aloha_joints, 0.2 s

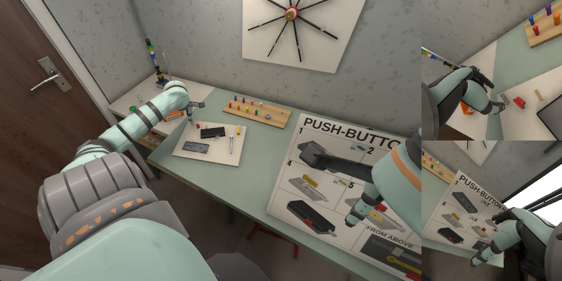R joints 125 36 -78 128 -134 111 -97, 341 30 294, 0 0 -100, 100 0 0, 81, tips 13 -10 103, 18 89 104, 3 90 105. L joints -6 58 19 99 57 -88 79, 384 619 51, 0 0 -100, -58 -81 0, 25, tips 12 -13 104, 13 -65 105, 6 -37 62. Torso joints 226. Camera 119 67 567, 35 56 -75, 77 -63 -11
[-0.110, 1.021, 0.336, 1.731, 0.997, -1.528, 1.378, 0.31, 0.012, -0.013, 0.104, 0.013, -0.065, 0.105, 0.006, -0.037, 0.062, 2.184, 0.633, -1.365, 2.230, -2.332, 1.945, -1.696, 1.00, 0.013, -0.010, 0.103, 0.018, 0.089, 0.104, 0.003, 0.090, 0.105, 0.226]

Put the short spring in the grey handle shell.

[-0.110, 1.012, 0.330, 1.734, 0.976, -1.525, 1.391, 0.30, 0.012, -0.014, 0.104, 0.013, -0.065, 0.105, 0.006, -0.037, 0.063, 2.184, 0.633, -1.365, 2.230, -2.332, 1.945, -1.696, 1.00, 0.013, -0.010, 0.103, 0.018, 0.089, 0.104, 0.003, 0.090, 0.105, 0.226]
